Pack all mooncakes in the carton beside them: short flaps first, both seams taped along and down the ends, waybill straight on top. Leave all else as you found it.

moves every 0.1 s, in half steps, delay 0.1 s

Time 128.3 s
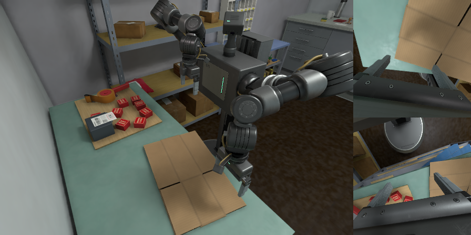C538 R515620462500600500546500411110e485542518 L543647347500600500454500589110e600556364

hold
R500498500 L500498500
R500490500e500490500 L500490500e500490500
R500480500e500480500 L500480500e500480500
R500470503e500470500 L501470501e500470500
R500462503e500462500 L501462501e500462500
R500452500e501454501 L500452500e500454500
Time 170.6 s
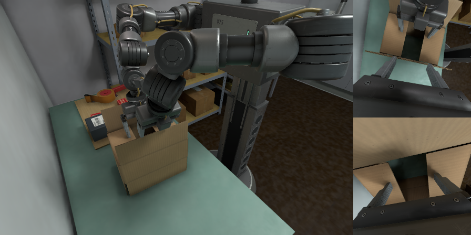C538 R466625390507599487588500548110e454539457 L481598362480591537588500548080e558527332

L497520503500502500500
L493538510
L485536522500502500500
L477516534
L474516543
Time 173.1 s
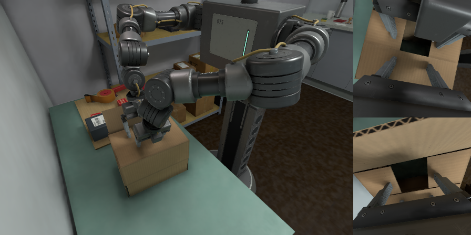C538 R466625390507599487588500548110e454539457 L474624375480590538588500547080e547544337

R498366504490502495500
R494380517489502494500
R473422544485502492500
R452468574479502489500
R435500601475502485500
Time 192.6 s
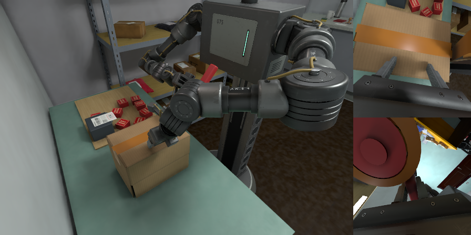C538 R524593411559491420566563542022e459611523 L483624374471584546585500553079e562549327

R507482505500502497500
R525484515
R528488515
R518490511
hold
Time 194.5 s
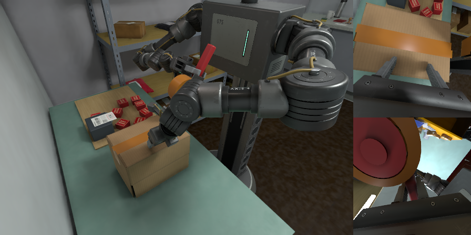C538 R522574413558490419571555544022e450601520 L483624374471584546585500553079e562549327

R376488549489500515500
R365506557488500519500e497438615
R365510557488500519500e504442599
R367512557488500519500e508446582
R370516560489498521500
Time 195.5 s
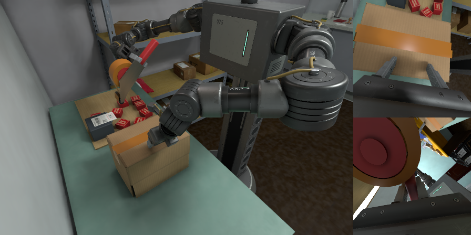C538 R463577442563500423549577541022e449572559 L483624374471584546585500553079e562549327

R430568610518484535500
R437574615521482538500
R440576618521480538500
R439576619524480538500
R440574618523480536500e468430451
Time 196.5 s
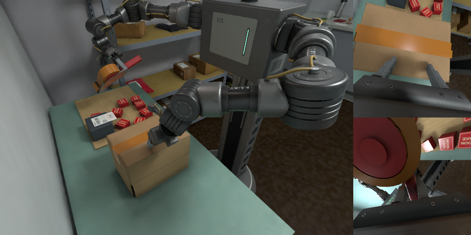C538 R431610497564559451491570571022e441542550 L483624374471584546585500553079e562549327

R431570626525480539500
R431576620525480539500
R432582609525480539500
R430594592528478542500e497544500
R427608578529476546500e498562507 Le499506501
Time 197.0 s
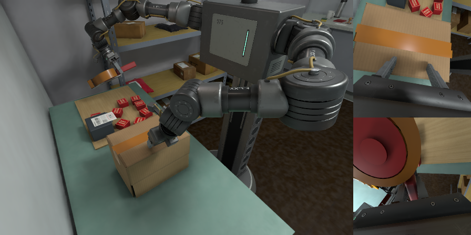C538 R414628526548583474462547579022e439540543 L483624374471584546585500553079e562549327

R425620561531474548500e502572511
R425628545531474548500e505580512
R435616530525478542500e504572504
R453596519519484532500e503560497
R473570509509490519500e502540493
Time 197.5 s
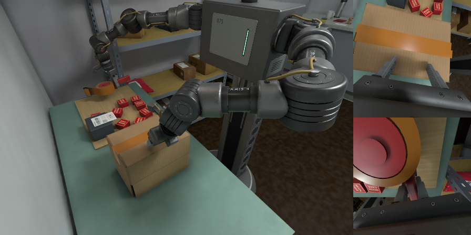C538 R397657539517598503436509576022e439558543 L483624374471584546585500553079e562550327

R490556501504494510533
R497538500501498504500
hold
hold
hold
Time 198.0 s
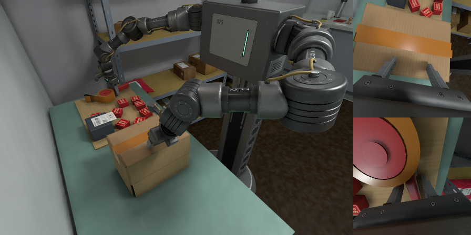C538 R394669540509599508433500574053e439566540 L483624374471584546585500553079e562550327

hold
R500444497 L509504489501500501500
R503392492500502497525 L512494475507498505500
R513376467499518493500 L513484464510496507500
R531402433501534486500 L511476462511496509500e538494479
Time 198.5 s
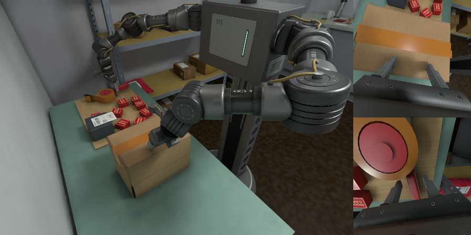C538 R393660540509599508433500574055e440559545 L484623372470583547584500554080e565551325

R541432400498550480500 L510476464512498508500
R547450377498560474500e482476446 L508482465512498508500
R551460369497566473500e487476447 L507496472514498509500
R552460368497566473500e488472454 L505506476515498511500
R555458368495568472500e490474466 L508514479518498511500
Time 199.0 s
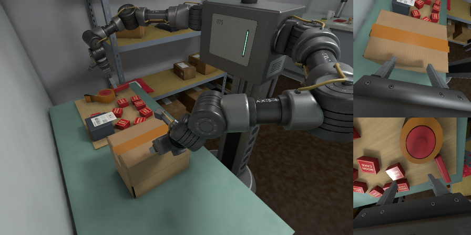C538 R403643516526597499469510595080e437550538 L487619364463575555583500556080e574552321

R554456366495568472500e492486477 L508518482519500512500
R551458366495568472500e496490490 L508522482519500512500
R549460365497568473500 L505520485518500513500
R547460365497568473500 L505520482518500513500
R547458365495568472500 L506520483519500512500
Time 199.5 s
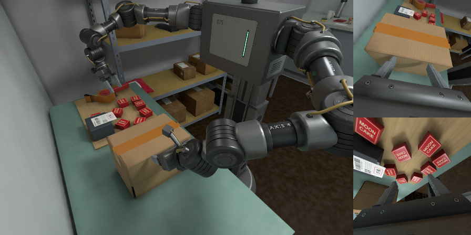C538 R416632484540589476528513595080e436546533 L488623359456562565583500556080e581560320

R546462367493562471500 L506520486519500512500
R548468369491558473500 L503522489518500511500
R553478369487550471500 L500524494516500512500
R556488369480542469500 L497526500516500512500
R566502368472530469500 L495528507516500512500
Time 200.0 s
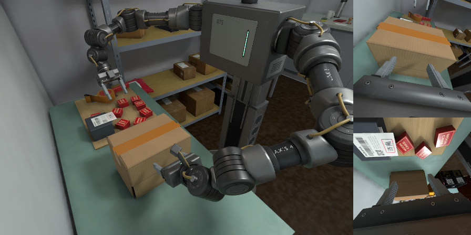C538 R428624451541577451573504568080e437555535 L489628356451546574583500556080e584570321

R572514368465520467500 L494528508518500511500
R577524374460510469500 L494528511518500511500
R575534384459504470500 L493528510518498511500
R566542401460500474500 L493528510516498512500
R551546420463500477500 L495526510515500511500
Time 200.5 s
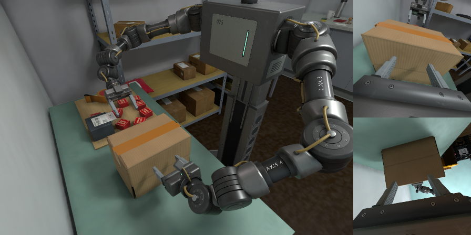C538 R446627420549548428583500556080e439576527 L488635358447529579583500556080e582581324

R535544446471502483500 L498516507510500507500
R523542468481502488500
R512530484488502492500
R507520490493500495500 L500500500
hold
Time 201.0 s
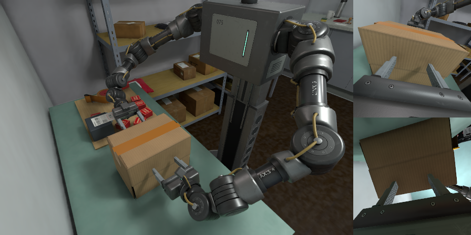C538 R454637408554524420583500556080e445593518 L487639359445521581583500556080e581587327

R501504499
hold
hold
hold
hold
R512508481493500495500 L493506510506500503500
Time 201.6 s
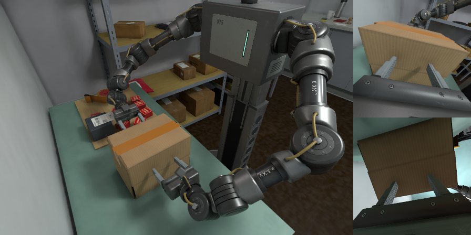C538 R455638407555523419583500556080e446594517 L487639359445521581583500556080e581587327

R521516464488500492500 L487510518510500505500
R521516464490500493500 L485510522510500505500
R512508478 L488504514
R508500488 L492502512
R510500491 L494500514
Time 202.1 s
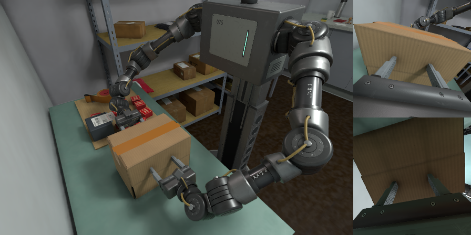C538 R458641401555516418583500556080e449599512 L484641362444515582583500556080e579591330

hold
R509500489
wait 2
R509482489499500501500 L494482514499502501500
R510464488496500504500e491486508 L494464514496502504500
R515448486487500515500 L498448510489502518500
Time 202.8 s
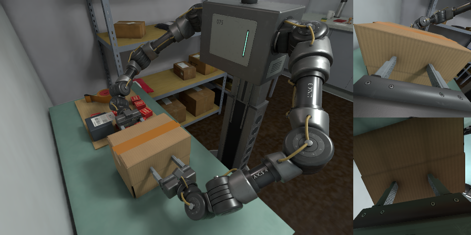C538 R458639401555516418583500556080e449599512 L484639362444515582583500556080e579591330

R520448484478498529500 L505450509483502532500
R525448483470498538500 L510450507477502543500
R525452480467498541500 L510452505475502547500
R526458478466498542500 L510460505474502548500
R528466477466496542500 L511466503474504548500
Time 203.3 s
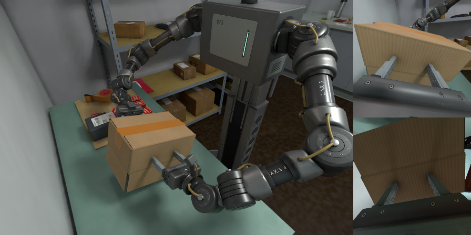C538 R460628400552512415578534553080e446595517 L487627360441512579578534553080e587586325

R531474477466494542500 L514476503475504547500
R534482474466494540500 L517484501475506547500
R536488475466494540500 L518490499475506547500
R535490473466494542500 L518492499475506547500
R534494474467494541500 L518496499475506547500
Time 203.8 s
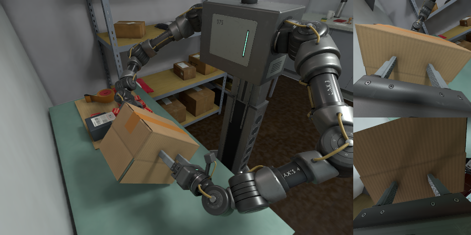C538 R466623396552505414558571539080e447596516 L492623357439506579558571539080e594584323

R535498476469494543500 L518500499474506546500
R536502475469494543500 L518504499471504546500
R535506473468494545500 L520506498471504546500
R535508473468494545500 L520510498471506546500
R536510475470494544500e500496465 L520512498471506546500
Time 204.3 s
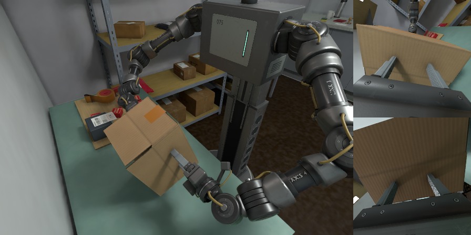C538 R472624392554501416526595518080e447597512 L499624354441501581526595518080e597584323

R536510475470494544500 L520512498470506544500
R536510475470494544500 L520510498470504544500
R536510475470494544500 L520512498470504544500
R536512475471494546500 L520512498468504545500
R536512475471494546500 L519514497469506543500
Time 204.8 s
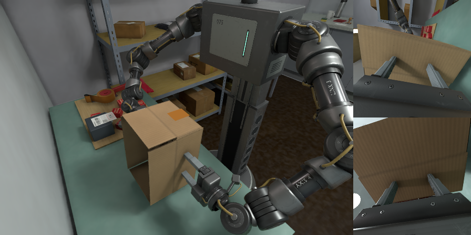C538 R478627388558500418489599492080e448596505 L505627350443500582489599492080e598584323

R535512476473494544500 L519514497469506543500
R535514476473494544500 L517514498469506543500
R534514474473494547500 L517516498467506544500
R535518476473494547500 L517518498466506542500
R532520476473494547500 L516520499466506542500
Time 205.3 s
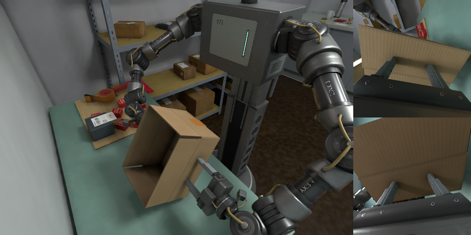C538 R484631384560503420454583468080e448595498 L511631346446503584455583468080e599584323

R532524479475494547500 L514522501466504540500
R529524479475494547500 L514524501466504540500
R528528480475496547500 L511528500464504541500e483502502
R525530480475496547500 L510534502464506541500
R522540482475496547500 L506542503464504541500
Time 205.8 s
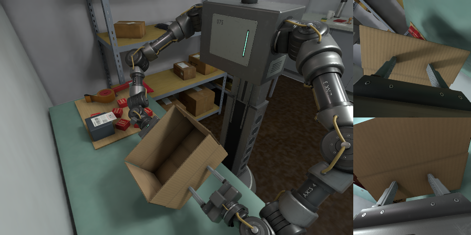C538 R489638382562509422430551450080e449594492 L517637343446509584430551450080e598584323

R519546485474498548500 L503548506464502541500
R518554487475498547500 L500554508466502542500
R515554489476500544500 L498558510467502541500
R512550489480500535500 L494552511475502532500
R512544489486500524500 L494544511484502521500
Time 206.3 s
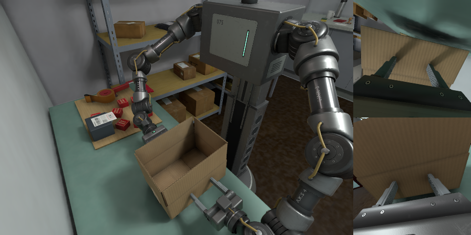C538 R491650380558515420419509442080e452596487 L519650342443515581419509442080e595592327

R510534491 L492536512491502511500
R510528491 L492532512
R510514491 L491518514
R510504491500500500500 L492508512
L491502514
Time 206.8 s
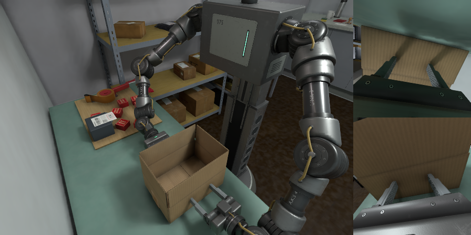C538 R491657380557516420418500442080e456601485 L519657342442516580419500442080e593600332

hold
hold
R496486504508500506500e476464498 L491500505
R484468518519500515500 L493500498
R467436538536500524500 L496500496
R457416559550500533500
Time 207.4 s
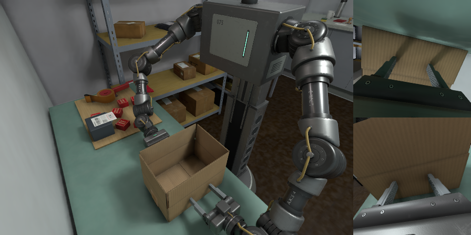C538 R490655381556522420418500442080e451595485 L518657342443516581418500442080e593601332

R443410585557502538500 L501498499
R435426604561506536491e453318546 L497498503
R429454612561514531500e473356544 L481498520500502500500
R432482612557524524500e490400539 L462500541500504500500
R432508612554532518500e494432532 L451500553500506500500
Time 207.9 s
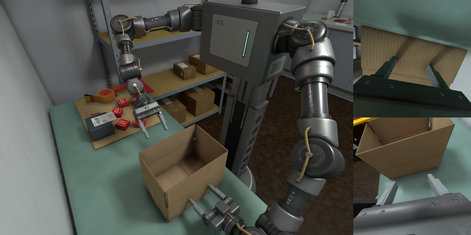C538 R476637401540569439415502447079e436553494 L517657342443516581418500443080e592601332

R433524616555538515500e498454524 L450502555499508499500
R433532619556542514500e498476521 L450498555499508499500
R437536621556544514500 L450500555500506500500
R440536615553544513500e500496500 L450500555500506500500
R445530605548540513500e500504497 L450500555500506500500
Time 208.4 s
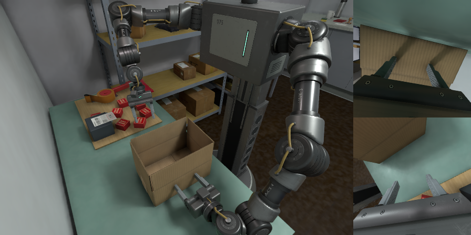C538 R460642429514594469403507479071e435542501 L505657355448516584415500448080e581600335

R455526590539534510500e502506490 L451498553497506500500
R466520572532526508500 L451500553499506499500
R477512549522518507500 L451498553500508500500
R486508529514510503500 L453500552500508500500
R494504514507506502500 L456500549
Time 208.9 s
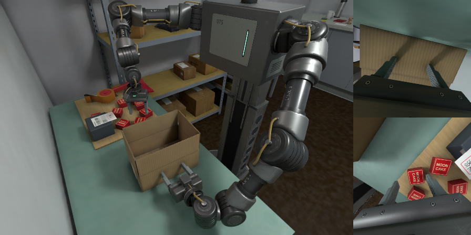C538 R449648449500600497400501506071e436542499 L492657369453517587412500453080e570600340

L459500544499504499500
L467500535499504499500
L475498529500504500500
R500500500 L484500518
L491498508497502500500
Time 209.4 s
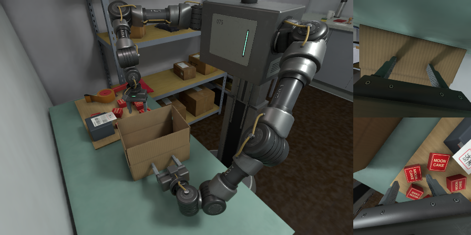C538 R448648451500600500400500509071e436542499 L483657379457517589410500457080e561601346

L502486487487500495500
L511472468476500489500
L522464453469500485500e495360421
L523464451468500486500e500362432
L518476470478500491500
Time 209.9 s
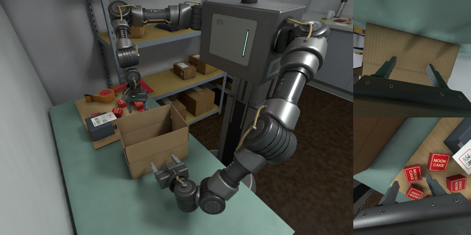C538 R448648451500600500400500509071e436542499 L483653375459531586410500457080e559585337

hold
hold
hold
hold
R497536497500502500500e497542503 L500500500
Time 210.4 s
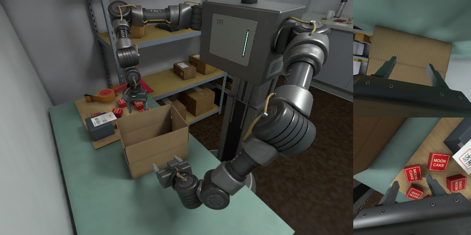C538 R448648451500600500400500509071e436542499 L486650371461541582410500457080e559573332

R494570497500506500500e500570497
R494588500e502576493
R496578498500502500496
R500562500
R501538499
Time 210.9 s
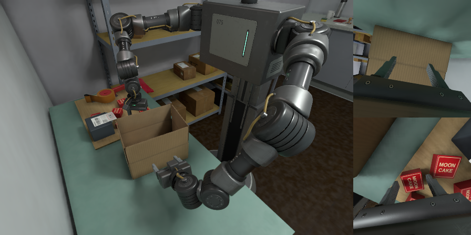C538 R447663451500600500401500511071e436556497 L485650371461541582410500457080e559573332

R503518500499500501496
R501506501
R499500501500500500496
hold
R500500500500500500496
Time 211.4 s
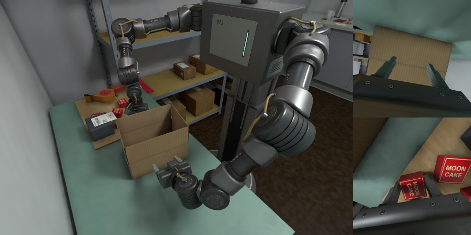C538 R448668451500600500401500511059e437560497 L486650371461541582410500457080e559573332

hold
R500500500500500500496
R500488500
R500470500
R500440500500500500506
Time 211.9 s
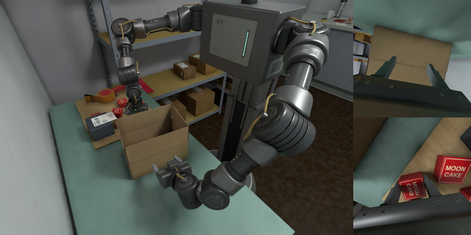C538 R447668451500600500401500511055e436559497 L486650371461541582410500457080e559573332

R500408500
R500380497
R502364496500496500500e501402516
R502368479500486500500
R502384452501468499500
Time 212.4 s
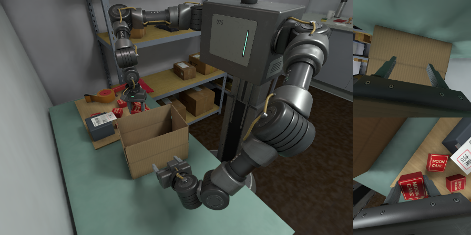C538 R447644450500600499401500511055e435543501 L486650371461541582410500457080e559573332

R503402424501452499500
R505418403501440499500
R512434389500442500500
R521448378500452500500
R531466374500470500500
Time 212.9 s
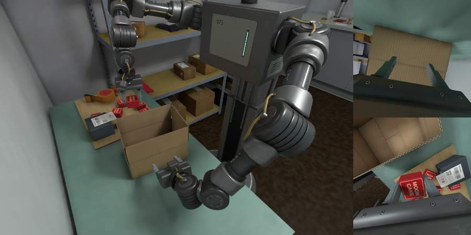C538 R449621432501600500404501472055e441526487 L485650371461541582410500457080e559573332

R541482367499484501500e562492375
R538516388
R529556425
R513592464
R502616490
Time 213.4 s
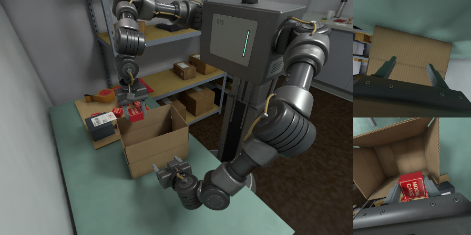C538 R458621404500600501409500458055e454527461 L486650371461541582410500457080e559573332

R497628503
R500632503
R500630500
R500630500
R501610501
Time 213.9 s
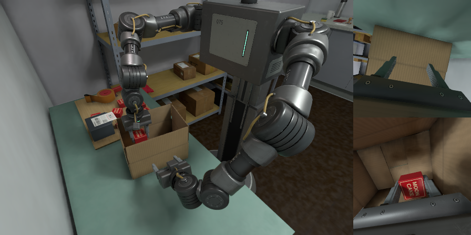C538 R458651402500600500409501458055e455549455 L485650371461541582410500457080e559573332

R500578503
R497542503499500501516
R499518501500500500500
R501504501
hold
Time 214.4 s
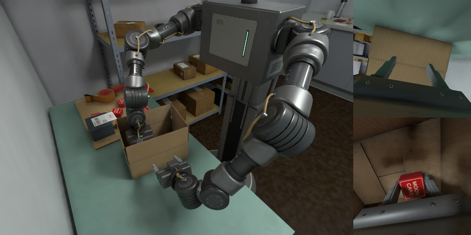C538 R458669402500600500409500458067e459563452 L485650371461541582410500457080e559573332

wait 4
R501498501
hold
hold
hold
R500444500
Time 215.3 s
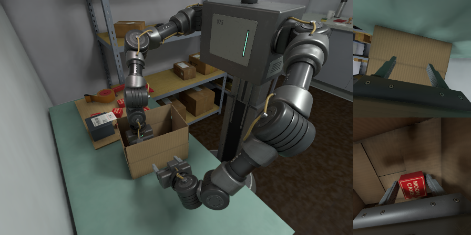C538 R458668402500600500409500458071e458562452 L486650371461541582410500457080e559573332

R500388500
R499350499
R501354501
R500354503e494390520
R498362510
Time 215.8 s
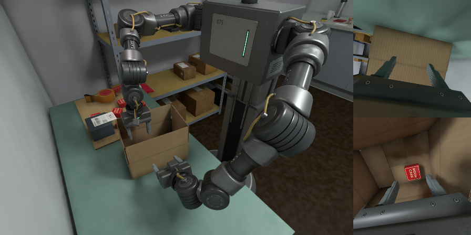C538 R458640402500600500409500458071e454544456 L486650371461541582410500457080e559573332

R491390538
R486430576
R480472611
R478500629500496500500
R485522631500492500500
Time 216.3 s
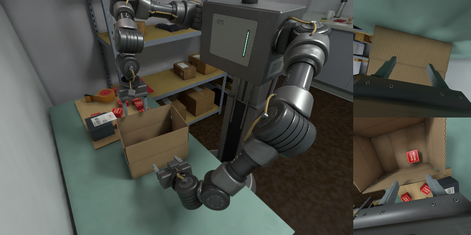C538 R455621418500600500409500458071e448526471 L486650371461541582410500457080e559573332

R495538622501486499500
R503552612501482499500
R508558606501480499500
R510562608500478500500e481534577
R508562606500478500500
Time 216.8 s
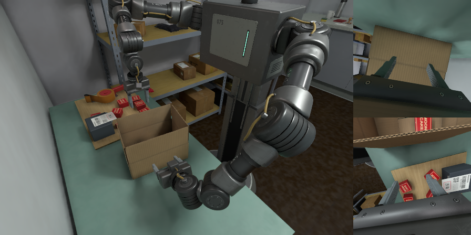C538 R454634450500600500417500444071e437533500 L486650371461541582410500457080e559573332

R509560601500480500500
R509552590501482499500e490556580
R507544572501484499500e494552568
R506534557500488500500e499542555
R503522538500492500500e501522534
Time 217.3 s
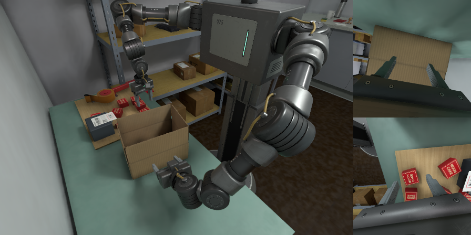C538 R455645470500600500426500433071e434543515 L486650371461541582410500457080e559573332

R505514526500494500500e502514520
R501504510
hold
hold
R500500500
hold
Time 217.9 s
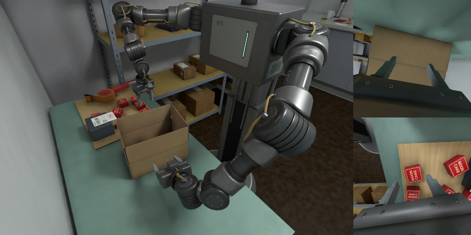C538 R456648474500600500428500431071e435545521 L486650371461541582410500457080e559573332

R499520499
R497554497500502500500
R496580496500504500496
R497584497e503576494
R499568499e506566497
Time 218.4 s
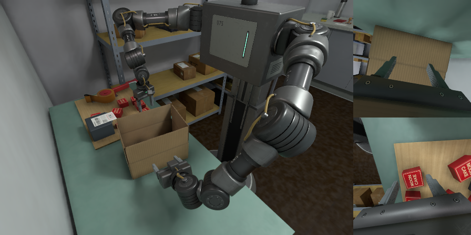C538 R455659474500600500427500432071e434552519 L486650371461541582410500457080e559573332

R501550501
R501528501
R501512501
R500502500
R500500500500500500496
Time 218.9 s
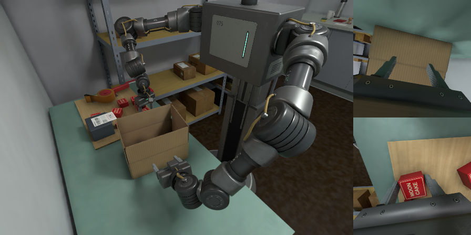C538 R455668474500600500427500432067e435562519 L486650371461541582410500457080e559573332

hold
R500500500500500500496
hold
R500498500500500500496
hold
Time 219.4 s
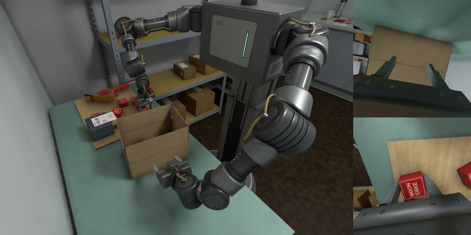C538 R455668474500600500427500432057e435562519 L486650371461541582410500457080e559573332

R500500500500500500496
hold
R500500500500500500496
hold
R501488501
R501468501
R501438499
